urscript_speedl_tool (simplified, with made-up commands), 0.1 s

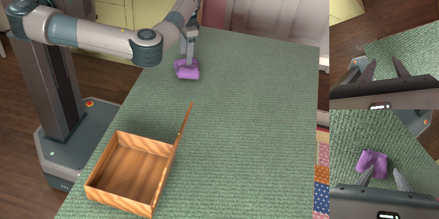R 92 899 1188, 0 100 0, -27 0 96, 70. L 121 802 1440, 0 100 0, 89 0 -46, 60. Base. Camera 945, 0 72 70, 100 0 0

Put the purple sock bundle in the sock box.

right: speedl(in_tool([-0.003, 0.022, -0.153, 0.00, 0.01, 0.04]), a=5)
right: rq_move(115)
left: speedl(in_tool([0.000, 0.000, 0.000, 0.00, 0.00, 0.00]), a=5)
left: rq_move(135)
set_base([0.000, 0.000, 0.00])
